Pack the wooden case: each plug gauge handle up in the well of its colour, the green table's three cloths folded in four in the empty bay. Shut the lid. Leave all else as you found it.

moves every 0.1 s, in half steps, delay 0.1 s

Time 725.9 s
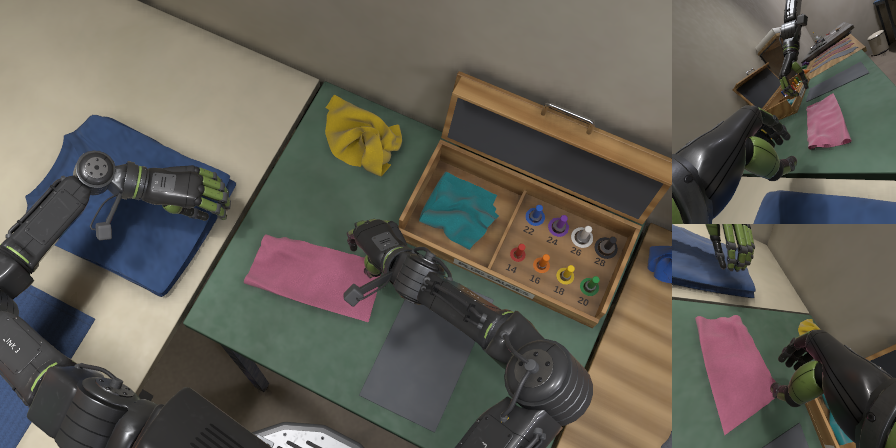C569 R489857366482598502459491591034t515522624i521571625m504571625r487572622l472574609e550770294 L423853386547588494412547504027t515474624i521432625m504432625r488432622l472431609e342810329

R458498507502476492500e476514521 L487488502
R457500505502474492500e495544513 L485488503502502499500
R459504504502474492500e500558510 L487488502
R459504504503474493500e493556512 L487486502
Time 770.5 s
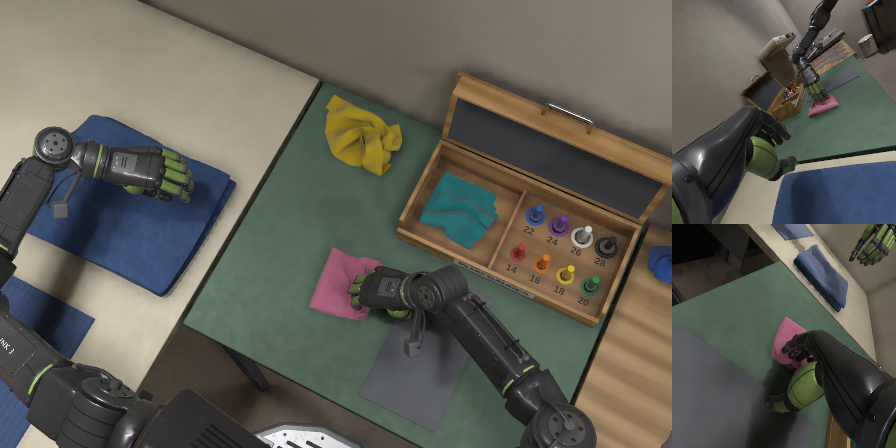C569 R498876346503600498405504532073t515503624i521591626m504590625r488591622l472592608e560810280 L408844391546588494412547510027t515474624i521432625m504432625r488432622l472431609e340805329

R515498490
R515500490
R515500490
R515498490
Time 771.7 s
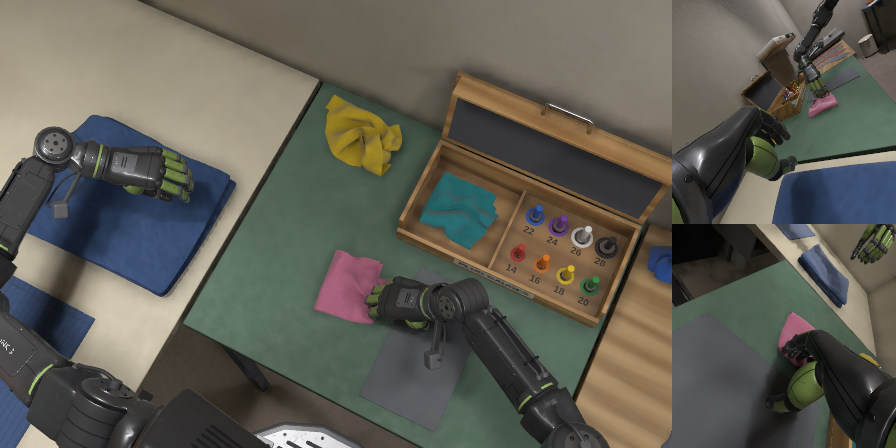C569 R506876341503600498405504532073t515503624i521591626m504590625r488591622l472592608e565809273 L408844391546588494412547510027t515474624i521432625m504432625r488432622l472431609e340805329

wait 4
R500500500
hold
R501498497
hold
Rt500507500i500496500m500494500r500494500l500493501
R504490495t500513500i500490500m500488500r500488500l500485501
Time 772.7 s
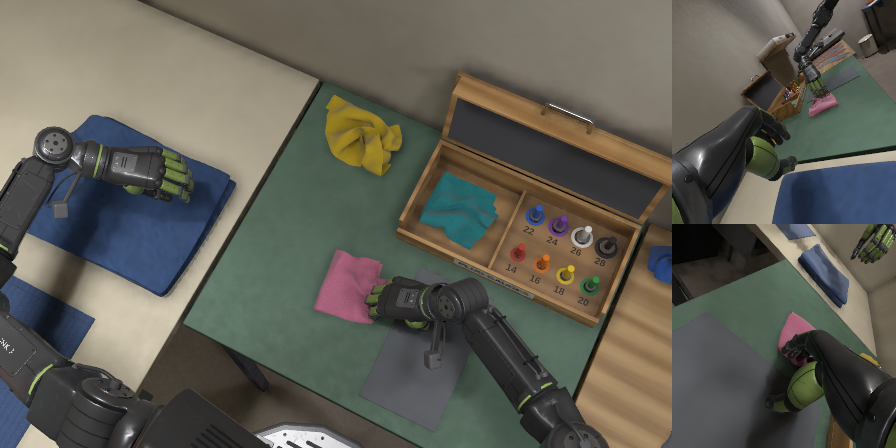C569 R506876341503600498405504532073t515503624i521591626m504590625r488591622l472592608e564809273 L408844391546588494412547510027t515474624i521432625m504432625r488432622l472431609e340805329

R507482495t500513500i500490500m500488500r500488500
R508472497503498501500t500510500i500490500m500493500r500490500l500495500
R506466501t500503500i500496500m500495500r500495500l500499500e505478504
R497466509t500502500i500495500r500497500e499480513
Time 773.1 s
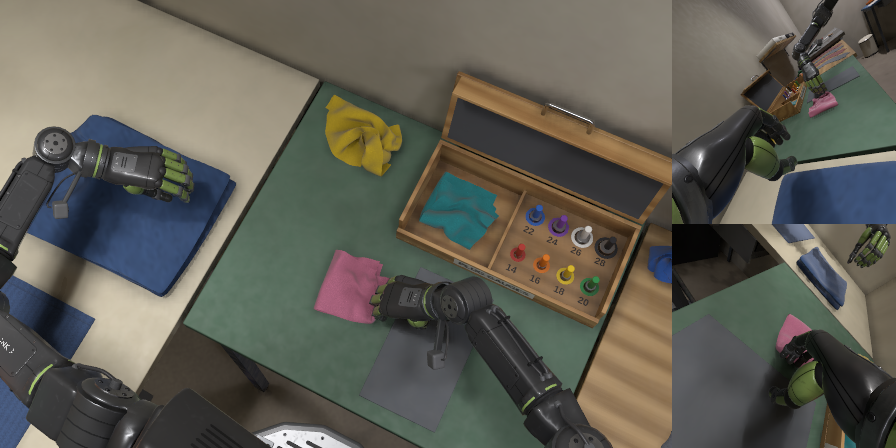C569 R507873341503600499405503532049t515516624i521580626m504578625r488579622l472578609e565808272 L408844391546588494412547510027t515474624i521432625m504432625r488432622l472431609e340805329

R490470517501500502500t500502500r500495500l500495500
R485472520t501511498i500493498m500497499r500499500l500499500
R483472521499500503500t500503500i500497500m500499500
R484472519t500499500i500501500
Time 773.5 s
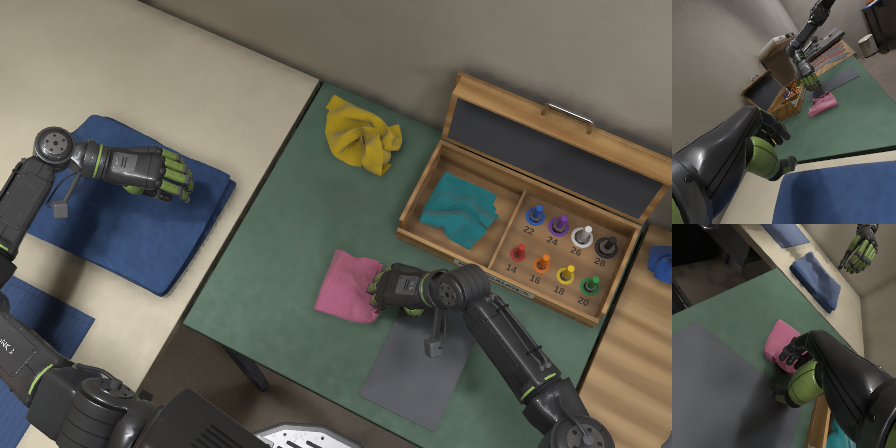C569 R504866345502600500405502531037t515522624i521573625m504574625r488574622l472576609e565805276 L408844391546588494412547510027t515474624i521432625m504432625r488432622l472431609e340805329

R486472519501500502500i500502501
R484472519m500501500
R484474519501500502500
R489478515
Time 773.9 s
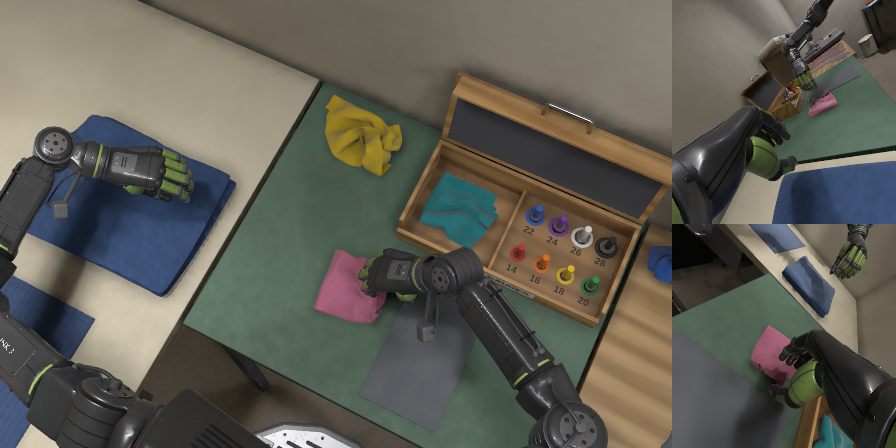C569 R501861349501600500405501531041t515519624i521575626m504575625r488575622l472577609e562803280 L408844391546588494412547510027t515474624i521432625m504432625r488432622l472431609e340805329

R492484510501500502500
R496490505
hold
R502498496
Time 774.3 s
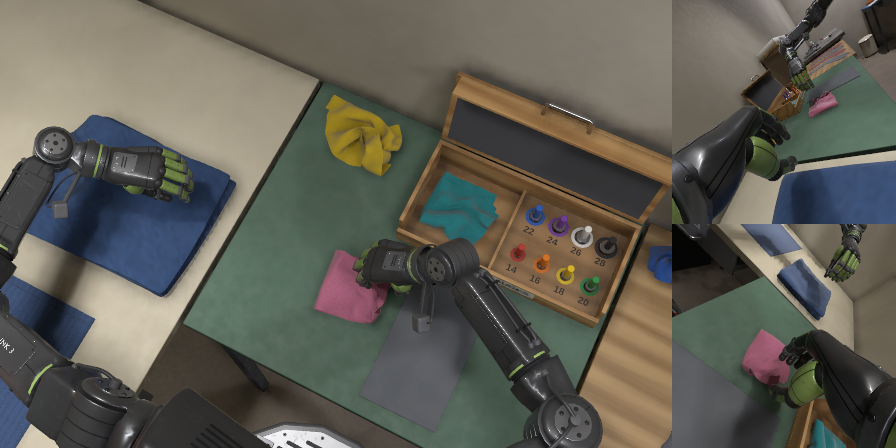C569 R499857352500600500405500531041t515519624i521575626m504575625r488575622l472577609e560802283 L408844391546588494412547510027t515474624i521432625m504432625r488432622l472431609e340805329

hold
hold
hold
R494500499t500498500i500502500m500501500r500502500l500502500
R487504502
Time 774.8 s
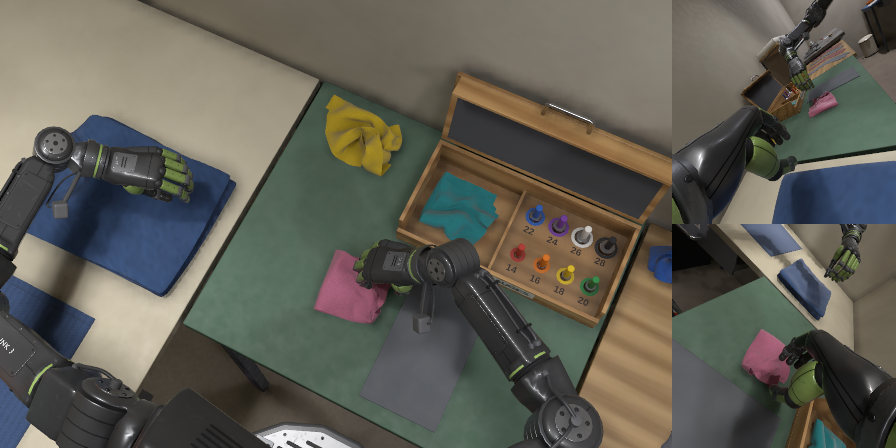C569 R499857352500600500405500531041t515519624i521575626m504575625r488575622l472577609e561802283 L408844391546588494412547510027t515474624i521432625m504432625r488432622l472431609e340805329

R477506506499502498500m500501500
R470508509
R463510513501500497500e473498531
R459512514501500497500e469498533
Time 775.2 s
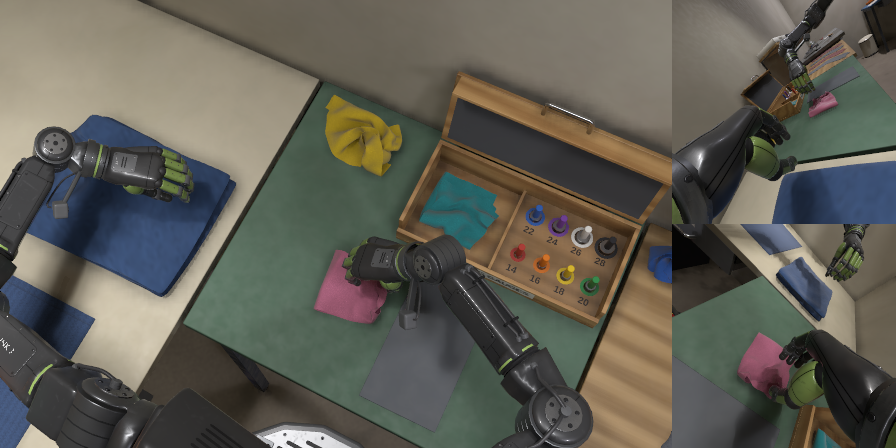C569 R494859354501600499405501532044t515517624i521577626m504576625r488577622l472579609e558803286 L408844391546588494412547510027t515474624i521432625m504432625r488432622l472431609e340805329

R457510515501502497500
R457512512
R459512514501502497500
R459514514
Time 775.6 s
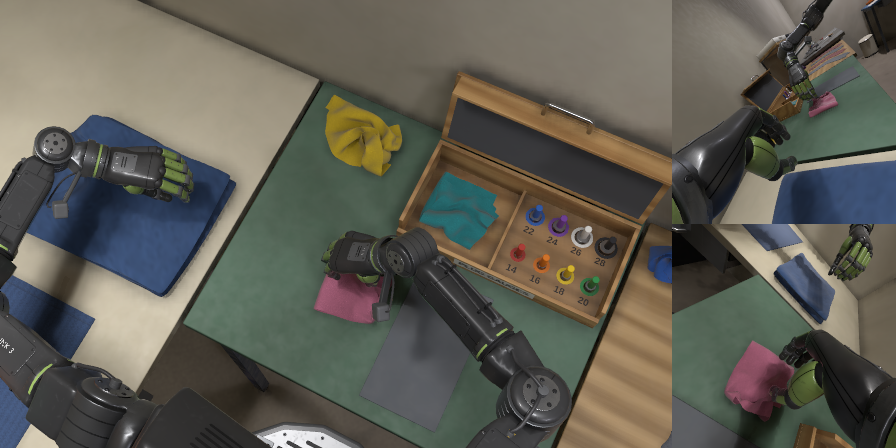C569 R484863358503600499406503533045t515517624i521577626m504577625r488577622l472579609e551803292 L408844391546588494412547510027t515474624i521432625m504432625r488432622l472431609e340805329

R462520512499500498500
R468528507499500498500
R479532505
R488530501
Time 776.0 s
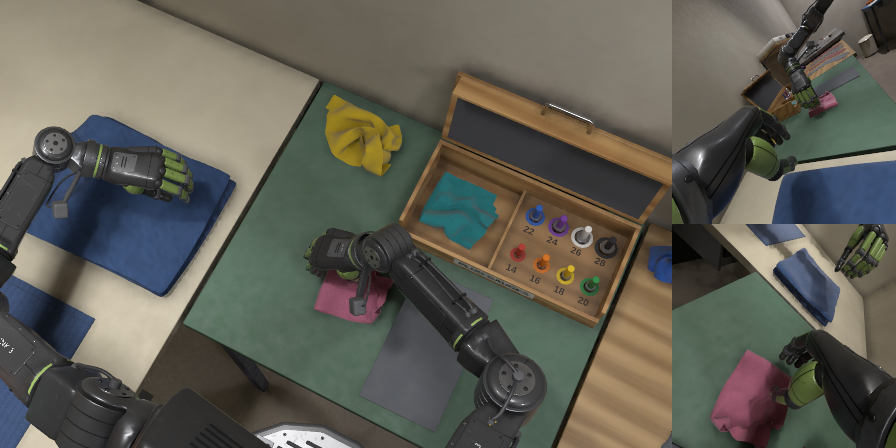C569 R476868361505600498406505533045t515517624i521577626m504577625r488577622l472579609e544806297 L408844391546588494412547510027t515474624i521432625m504432625r488432622l472431609e340805329

R494524499
R496516498
hold
R501500497
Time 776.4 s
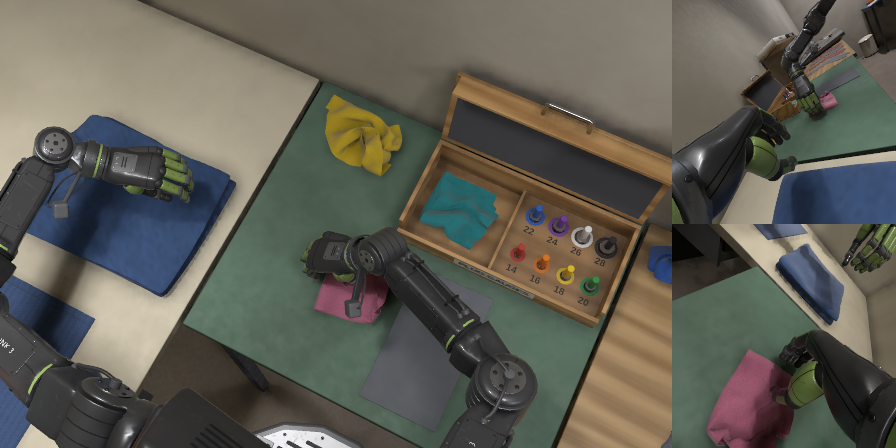C569 R475873361505600498406505533045t515517624i521577626m504577625r488577622l472579609e541809298 L408844391546588494412547510027t515474624i521432625m504432625r488432622l472431609e340805329

R501498497
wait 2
R501500497
R501502497
R501504497e497496502
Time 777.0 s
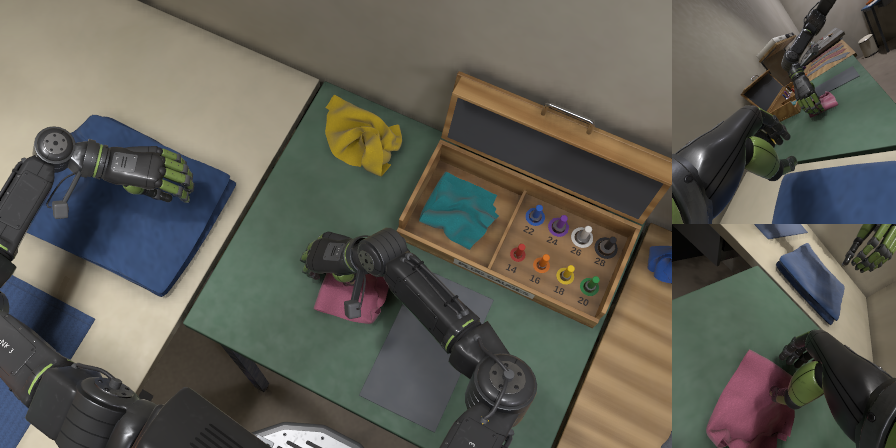C569 R475874361505600498406505533045t515517624i521577626m504577625r488577622l472579609e541810298 L408844391546588494412547510027t515474624i521432625m504432625r488432622l472431609e340805329

R501506497
R502508499
R501510497
R501508497
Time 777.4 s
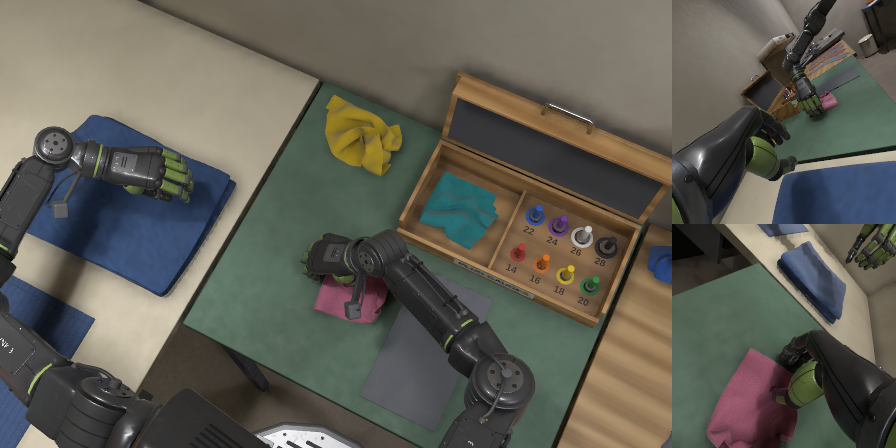C569 R475876361505600498406505533045t515517624i521577626m504577625r488577622l472579609e541810298 L408844391546588494412547510027t515474624i521432625m504432625r488432622l472431609e340805329

R501506497
R501504497
R501504497
hold
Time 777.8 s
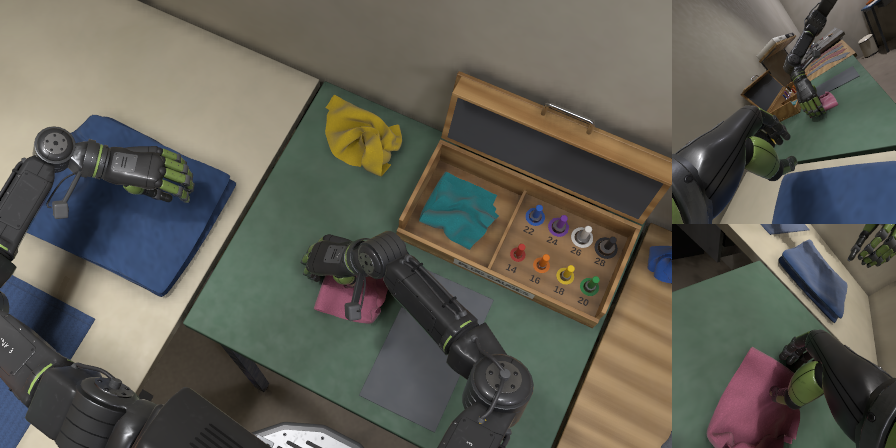C569 R475877361505600498406505533045t515517624i521577626m504577625r488577622l472579609e540811298 L408844391546588494412547510027t515474624i521432625m504432625r488432622l472431609e340805329

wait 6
R502498496t500505500i500494500m500495500r500495500l500495500
R504498495
R505498497i500494500m500495500r500495500l500495500
Rt500504500i500494500m500495500r500495500l500495500
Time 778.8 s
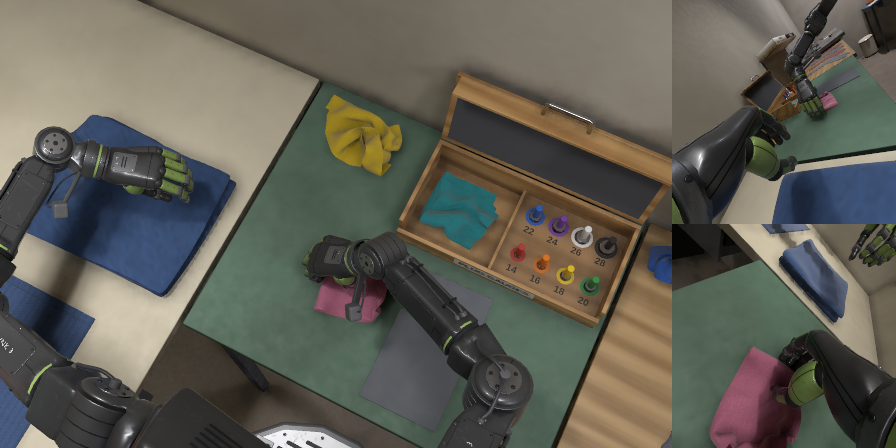C569 R475878361505600498406505533037t515520624i521572626m504573625r488574622l472575609e540811298 L408844391546588494412547510027t515474624i521432625m504432625r488432622l472431609e340805329

R505498497i500494500m500495500r500495500l500495500
Rt500503500i500493499m500495500r500495500l500495500
R504498495t500503500i500493499m500495500r500495500l500495500
Rt500504500i500494500m500495500r500495500l500495500
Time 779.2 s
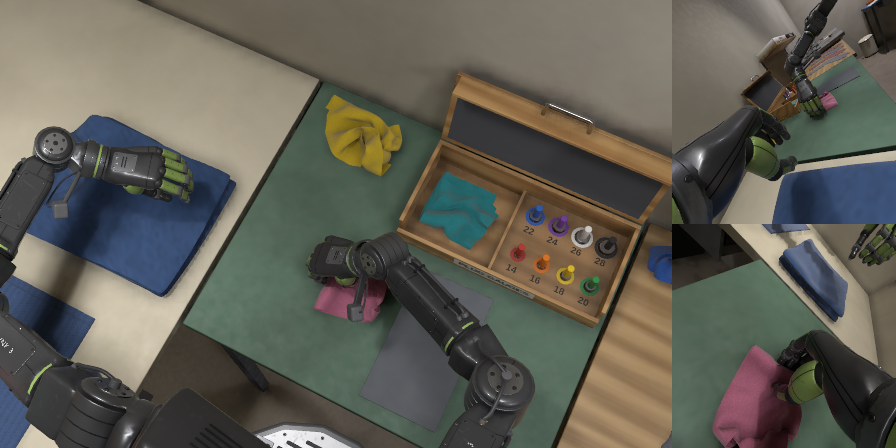C569 R476878361505600498406505533028t515524624i521565626m504567625r488568622l472570609e541811297 L408844391546588494412547510027t515474624i521432625m504432625r488432622l472431609e340805329

R505498497t500504500m500495500r500495500l501495500
Rt500504500i500495500m500495500r500495500l501494500
R505498497t500504500i500494500m500495500r500495500l500495500
Rt500504500i500494500m500495500r500495500l500495500
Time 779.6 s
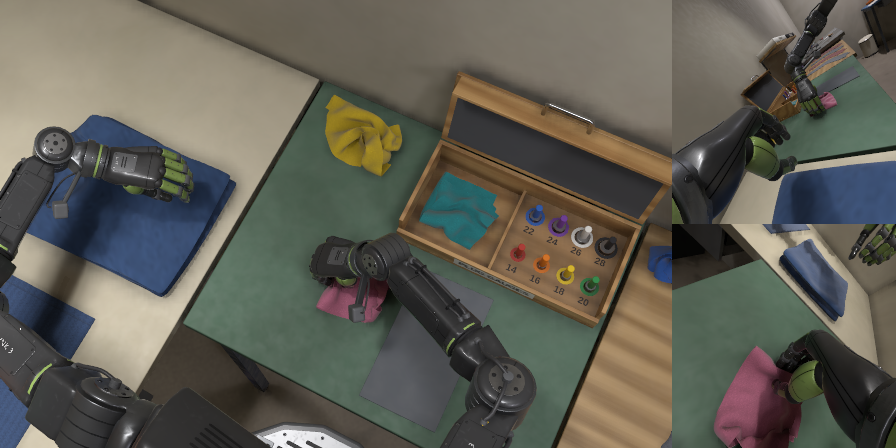C569 R476878361505600498406505533018t515528624i521560626m504561625r488562622l473563609e541811297 L408844391546588494412547510027t515474624i521432625m504432625r488432622l472431609e340805329

R502498496t500505500i500494500m500495500r500495500l500495500
R502498496t500505500i500493499m500494500r500495500l500495500
Rt500505500i500493499m500494500r500494500l500495500
Rt500505500i500494498m500494499r500494500l500495500
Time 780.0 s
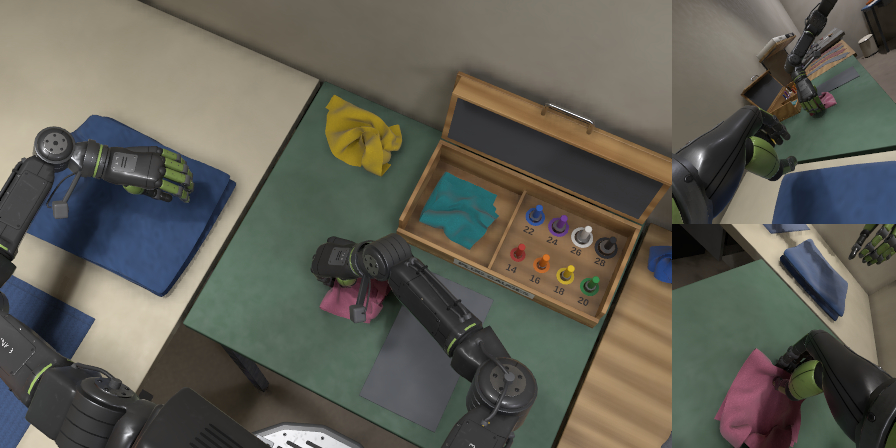C569 R477878361505600498406505533007t515533624i521553626m504555626r488556622l472557609e542811297 L408844391546588494412547510027t515474624i521432625m504432625r488432622l472431609e340805329

Rt500506500m500494500r500494500l500494500
Rt500507500m500494500r500495500l500495500
Rt500505499i499498499m500498499
Rt502518494i498491497m500495497
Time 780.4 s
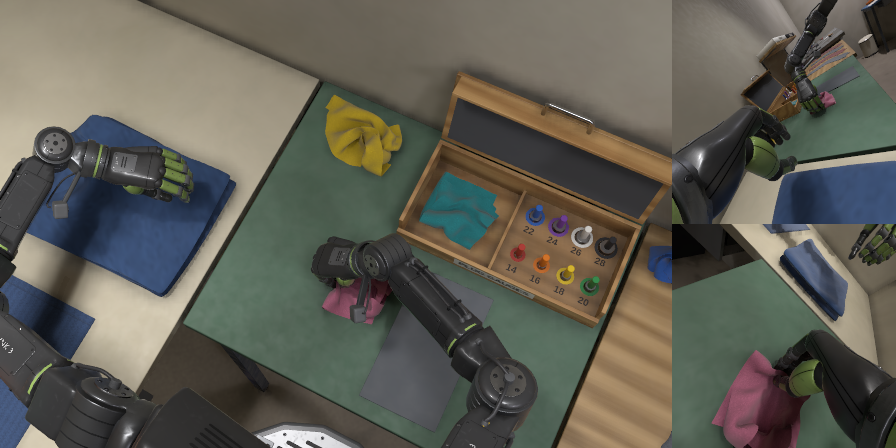C569 R477878361505600498406505533001t515535626i522550625m504550627r487549622l472550610e542811297 L408844391546588494412547510027t515474624i521432625m504432625r488432622l472431609e340805329

Rt503531486i498484493m501491494
Rt505539479i497478489m501488493
hold
Rt505538480i500477489
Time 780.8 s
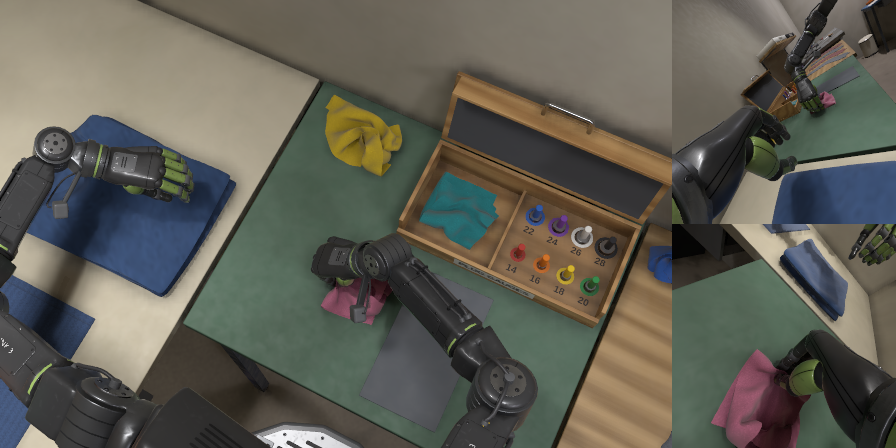C569 R477878361505600498406505533000t515537625i519551626m505549626r488547622l472549609e542811297 L408844391546588494412547510027t515474624i521432625m504432625r488432622l472431609e340805329

Ri497478489
Rm497488494
hold
R501498497
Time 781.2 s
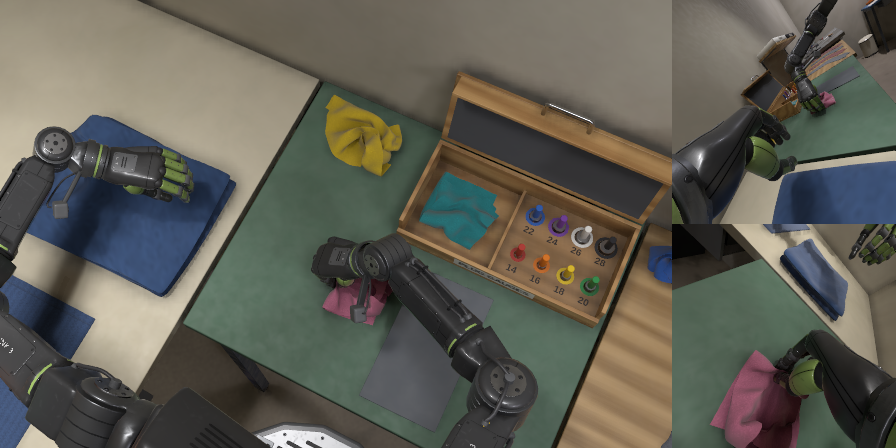C569 R477878361505600498406505533000t516538625i522551626m507550626r488547622l472549609e542811297 L408844391546588494412547510027t515474624i521432625m504432625r488432622l472431609e340805329

hold
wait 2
R502494496
R503490498501502502500
R503486498502502503500
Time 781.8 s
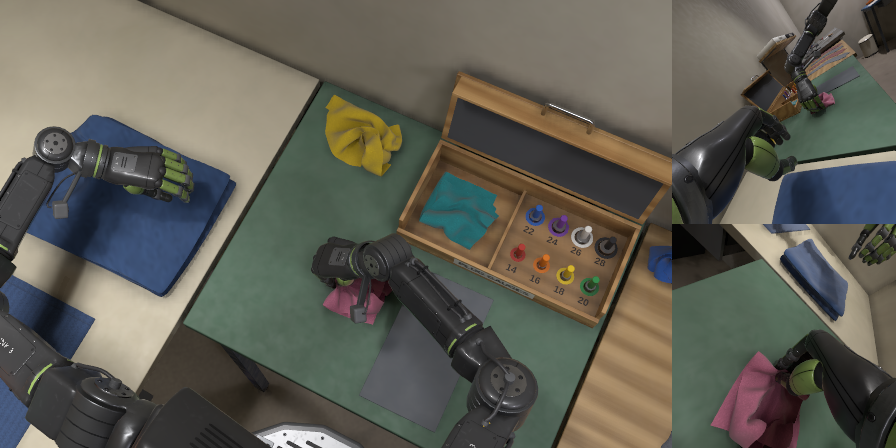C569 R477878360505600498406505533000t514540624i522550626m502549626r488547622l472549609e542811296 L408844391546588494412547510027t515474624i521432625m504432625r488432622l472431609e340805329

R502482496503502505500
R505476497502502506500
R509474496502502506500
R508474494502502506500
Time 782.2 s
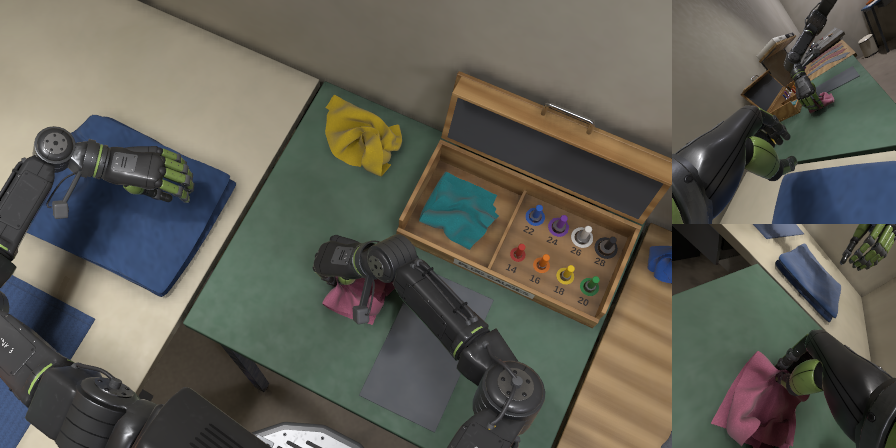C569 R478874361501600500406501535000t514540624i522550626m502549626r488547622l472549609e544810295 L408844391546588494412547510027t515474624i521432625m504432625r488432622l472431609e340805329

R511476495502504506500
R511476495503504508500
R511476495505502507500
R511476495505502507500
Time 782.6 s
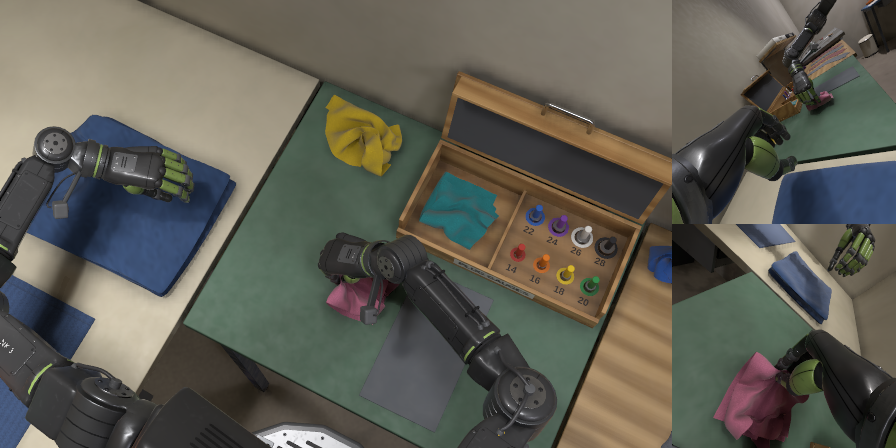C569 R480869360497600501407496537000t514540624i522550626m502549626r488547622l472549609e548810292 L408844391546588494412547510027t515474624i521432625m504432625r488432622l472431609e340805329

R513476494502504506500
R513476494502504506500e517490489
R514476495503504508500
R511478495502502506500
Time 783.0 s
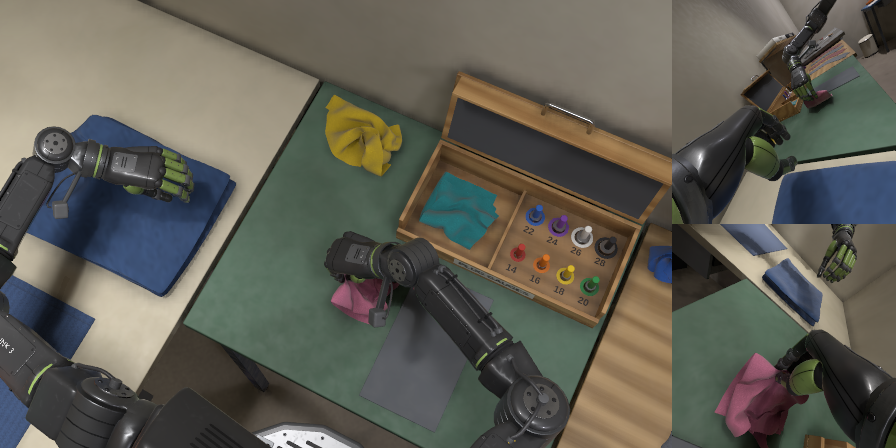C569 R482864359492600504408491539000t514540624i522550626m502549626r488547622l472549609e552808289 L408844391546588494412547510027t515474624i521432625m504432625r488432622l472431609e340805329

R508482494502502506500
R507486495
R505490497501502502500
hold
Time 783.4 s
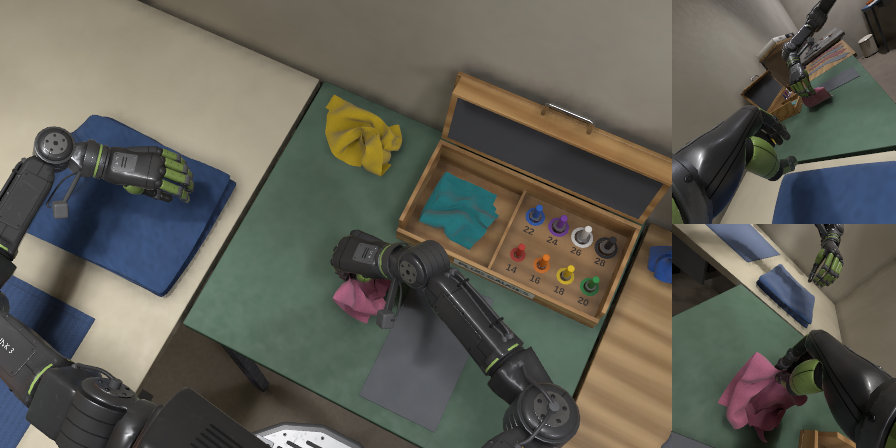C569 R484861359488599505410487541000t514540624i522550626m502549626r488547622l472549609e554808287 L408844391546588494412547510027t515474624i521432625m504432625r488432622l472431609e340805329

hold
hold
R505492497501504502500
R508486494502506503500
R513480494502510503500
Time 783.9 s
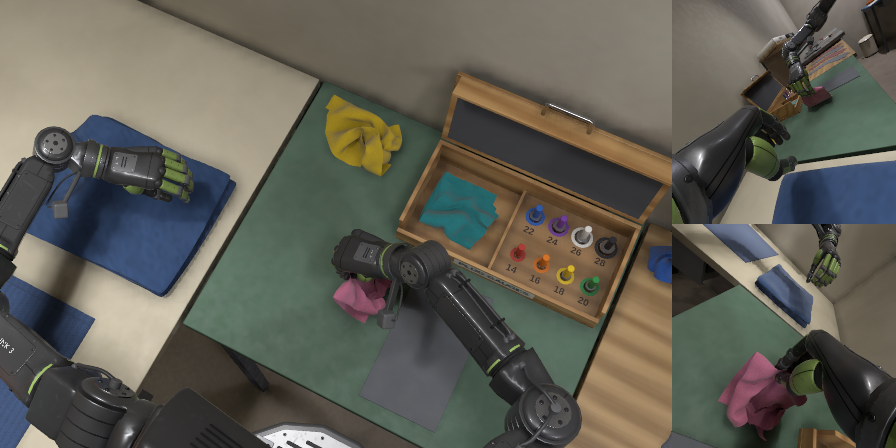C569 R484860359488599506410486542000t514540624i522550626m502549626r488547622l472549609e555808286 L408844391546588494412547510027t515474624i521432625m504432625r488432622l472431609e340805329

R515474494503514505500
R517472493503518505500
R517472493503520505500
R518474495503522505500
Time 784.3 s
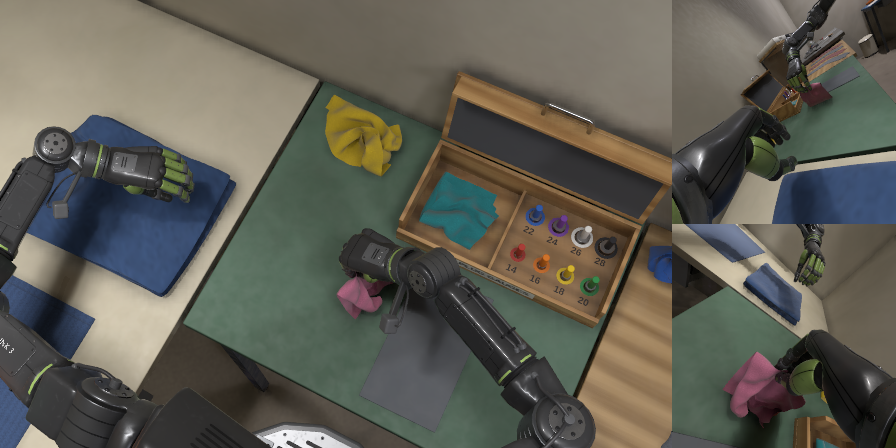C569 R487856359485599509415483549000t514540624i522550626m502549626r488547622l472549609e560806282 L408844391546588494412547510027t515474624i521432625m504432625r488432622l472431609e340805329

R519478496503522505500e519482482
R521482495503522505500
R521486495502522503500
R523486499504520502500
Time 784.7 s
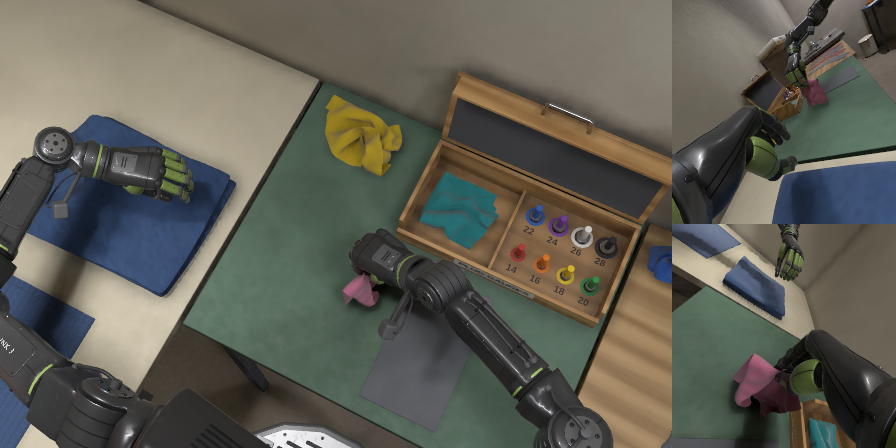C569 R491851358484598514426478563000t514540624i522550626m502549626r488547622l472549609e564802278 L408844391546588494412547510027t515474624i521432625m504432625r488432622l472431609e340805329

R525490497504520502500
R522492497503522505500
R521494498502522503500
R521492498504522502500
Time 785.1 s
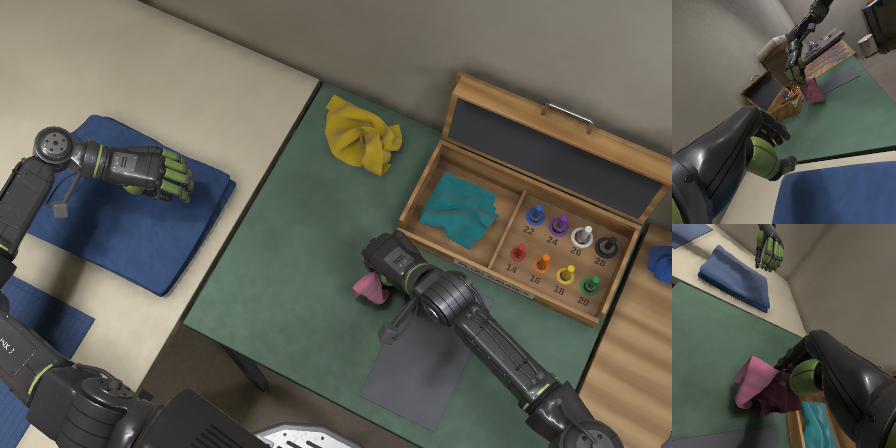C569 R496849358484597519438475574000t514540624i522550626m502549626r488547622l472549609e567801273 L408844391546588494412547510027t515474624i521432625m504432625r488432622l472431609e340805329

R521492498504522502500
R521494498503522501500
R519496499503522501500
R519494499503522501500
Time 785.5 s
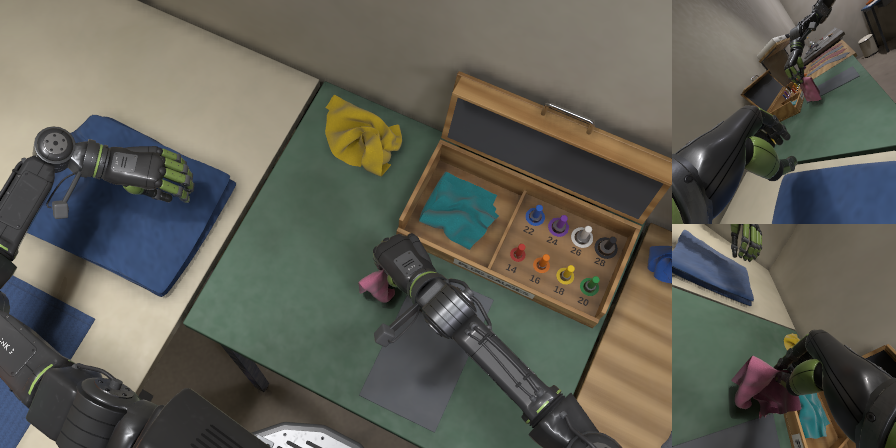C569 R501847359487596524451473583000t514540624i522550626m502549626r488547622l472549609e569804269 L408844391546588494412547510027t515474624i521432625m504432625r488432622l472431609e340805329

R518496498503522501500
R519496499503522501500
R519496499503522501500
R519496499503522501500
